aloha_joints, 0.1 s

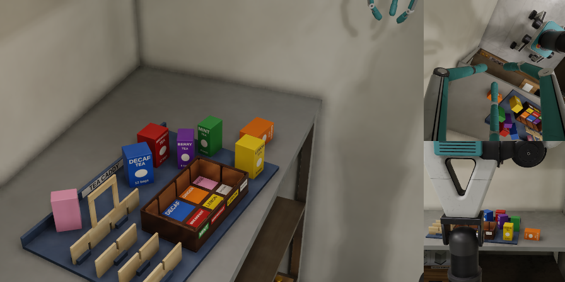R joints 19 137 -39 124 -56 59 90, 273 -447 340, 0 0 -100, 0 100 0, 38, tips 0 -23 200, 23 13 200, -23 13 200. Torso joints 453. Base. Camera 88 934 869, 35 -75 -55, -91 -42 0
[0.329, 2.391, -0.684, 2.163, -0.971, 1.023, 1.570, 0.21, 0.000, -0.023, 0.200, 0.023, 0.013, 0.200, -0.023, 0.013, 0.200, 0.453, 0.000, 0.000, 0.000]

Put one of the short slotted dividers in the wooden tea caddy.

[0.329, 2.390, -0.684, 2.163, -0.971, 1.023, 1.570, 0.17, 0.000, -0.019, 0.199, 0.019, 0.011, 0.200, -0.019, 0.011, 0.200, 0.453, 0.000, 0.000, 0.000]
